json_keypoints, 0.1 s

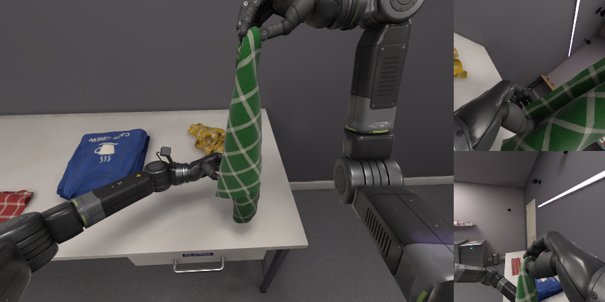R 424 -57 1385, -37 76 -53, 52 64 56, 0, tips 14 44 122, 21 55 125, 4 55 124, -13 51 122, -28 53 109. L 458 -49 1008, -47 -88 -9, -88 47 0, 32, tips 15 -24 124, 21 -70 125, 4 -71 125, -13 -71 122, -28 -73 109. Base. Head -3 45. Camera 75 -4 1484, 71 -4 -71, -5 -100 0
{"right": {"points": [468.4, -147.9, 1449.0, 418.6, -63.0, 1379.6, 428.9, -50.1, 1390.9], "thumb": [14.4, 44.5, 121.7], "index": [21.2, 55.0, 125.3], "middle": [3.6, 54.7, 123.6], "ring": [-12.6, 51.3, 122.1], "little": [-27.6, 52.8, 109.2]}, "left": {"points": [514.4, 57.0, 1018.9, 435.4, -36.3, 1008.1, 481.2, -60.7, 1008.1], "thumb": [15.3, -23.8, 124.1], "index": [20.9, -70.4, 125.2], "middle": [4.1, -70.8, 124.9], "ring": [-12.6, -71.0, 121.6], "little": [-27.6, -72.8, 109.4]}, "base": [0.0, 0.0, 0.000], "head": [-0.051, 0.780]}

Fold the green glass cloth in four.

{"right": {"points": [468.4, -147.9, 1449.2, 418.6, -63.0, 1379.8, 428.9, -50.1, 1391.1], "thumb": [16.3, 53.9, 117.9], "index": [20.5, 46.6, 121.8], "middle": [3.8, 53.1, 122.9], "little": [-27.5, 52.8, 109.2]}, "left": {"points": [514.2, 56.9, 1018.8, 437.6, -37.7, 1008.2, 478.6, -59.5, 1008.1], "thumb": [15.3, -30.0, 123.6], "index": [20.9, -67.7, 125.2], "middle": [4.0, -70.6, 124.9], "ring": [-12.6, -65.9, 121.6], "little": [-27.6, -67.7, 109.4]}, "base": [0.2, 0.1, 0.000]}
